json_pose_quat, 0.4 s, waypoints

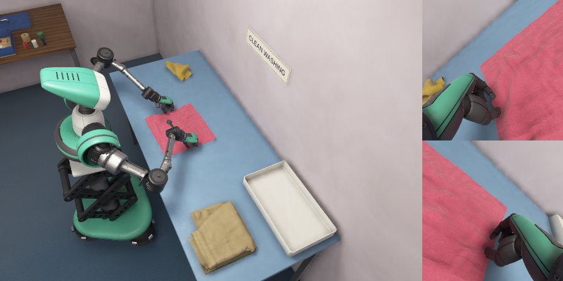R 543 -127 815, 1 0 -100, 100 7 1, 9, tips 15 31 124, 15 66 125, 6 44 74, -10 40 66, -21 39 59. L 516 192 815, 1 0 -100, -100 -7 -1, 10, tips 15 -30 125, 15 -67 126, 6 -43 74, -10 -41 65, -21 -40 59. Base. Camera 124 -1248 2320, 28 57 -77, 91 -42 2
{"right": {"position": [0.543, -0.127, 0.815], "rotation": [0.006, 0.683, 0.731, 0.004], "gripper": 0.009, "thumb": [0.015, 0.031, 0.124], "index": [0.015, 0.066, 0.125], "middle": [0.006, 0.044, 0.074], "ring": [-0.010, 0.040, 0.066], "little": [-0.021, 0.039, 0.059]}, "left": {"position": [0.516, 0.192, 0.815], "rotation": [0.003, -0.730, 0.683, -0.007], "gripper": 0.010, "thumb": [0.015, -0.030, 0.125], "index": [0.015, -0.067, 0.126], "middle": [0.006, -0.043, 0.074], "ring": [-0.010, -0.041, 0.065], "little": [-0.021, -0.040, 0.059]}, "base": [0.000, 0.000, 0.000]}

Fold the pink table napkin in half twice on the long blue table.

{"right": {"position": [0.543, -0.127, 0.809], "rotation": [0.006, 0.683, 0.731, 0.002], "gripper": 0.000, "thumb": [0.017, 0.052, 0.117], "index": [0.019, 0.045, 0.118], "middle": [0.006, 0.044, 0.069], "ring": [-0.010, 0.040, 0.061], "little": [-0.020, 0.040, 0.055]}, "left": {"position": [0.515, 0.193, 0.810], "rotation": [0.002, -0.731, 0.682, -0.004], "gripper": 0.008, "index": [0.015, -0.062, 0.125], "ring": [-0.010, -0.040, 0.066], "little": [-0.021, -0.039, 0.060]}}
